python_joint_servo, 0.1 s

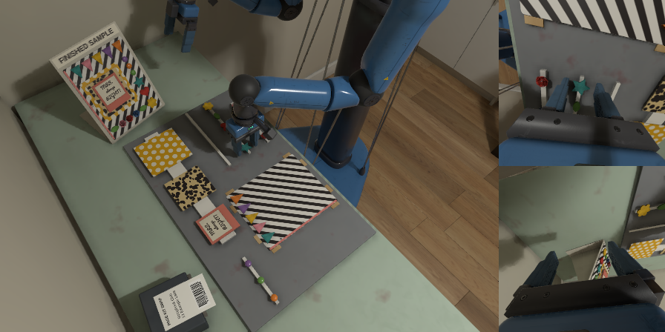R joints 25 -9 135 10 -106 -21, 397 -326 953, 37 0 -93, 0 100 0, 94. L joints -26 3 103 0 -106 -64, 415 56 835, 0 0 -100, 100 1 0, 48. Torso joints 703. Base. Camera 768 560 1692, -32 -43 -84, -81 59 0
right.servo_j([0.442, -0.157, 2.359, 0.167, -1.849, -0.369])
right.gripper.move(0.094)
left.servo_j([-0.448, 0.052, 1.794, -0.005, -1.847, -1.118])
left.gripper.move(0.048)
torso.move(0.703)
base.move(0.000, 0.000, 0.000)

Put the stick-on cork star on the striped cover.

left.servo_j([-0.448, 0.049, 1.782, -0.005, -1.829, -1.118])
